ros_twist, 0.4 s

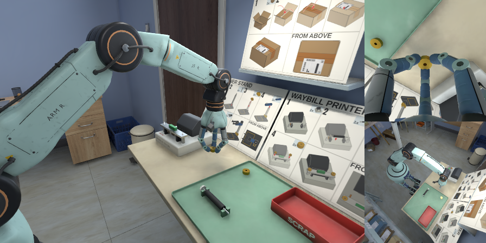R 576 -33 92, -4 1 -100, -6 100 1, 19, tips 0 -18 146, 15 9 146, -15 8 147. Base. Camera 32 -499 488, 60 70 -37, 75 -67 -5

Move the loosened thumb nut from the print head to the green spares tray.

twist: {linear: {x: -0.012, y: -0.189, z: -0.094}, angular: {x: -0.04, y: -0.07, z: -1.07}}
gripper: {position: 0.005}
thumb: {thumb_x: 0.000, thumb_y: 0.000, thumb_z: 0.000}
index: {index_x: 0.000, index_y: 0.003, index_z: 0.003}
middle: {middle_x: 0.000, middle_y: 0.000, middle_z: 0.000}
cmd_vel: {linear: {x: 0.000, y: 0.000}, angular: {z: 0.000}}
